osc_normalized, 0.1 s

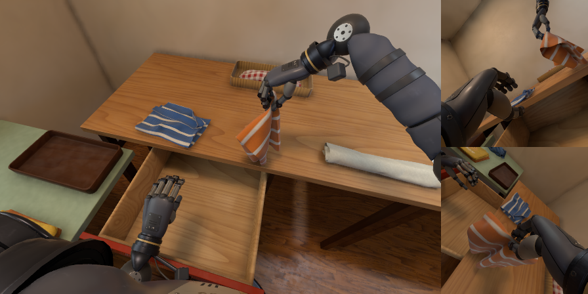R 573 -15 1049, -1 1 -100, -1 100 1, 0, tips 18 44 122, 22 60 125, 4 59 125, -12 55 122, -27 56 109. L 326 198 890, 87 0 -49, -49 0 -87, 46, tips 15 -17 125, 21 -77 126, 4 -77 126, -13 -78 121, -27 -79 109. Base. Head 15 52. Camera 123 19 1407, 60 16 -79, 26 -97 0

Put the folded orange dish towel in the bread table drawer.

[0.000, 0.000, 0.000, 0.000, 0.000, 0.000, 1.00, 0.000, 0.000, 0.000, 0.000, 0.000, 0.000, 0.000, 0.000, 0.000, 0.000, 0.000, 0.000, 0.000, 0.000, 0.000, 0.136, -0.003, 0.004, 0.003, 0.097, -0.019, 0.01, 0.000, 0.000, 0.000, 0.000, 0.000, 0.000, 0.000, 0.000, 0.000, 0.000, 0.000, 0.000, 0.000, 0.000, 0.000, 0.000, 0.000, 0.000, 0.000, 0.000]
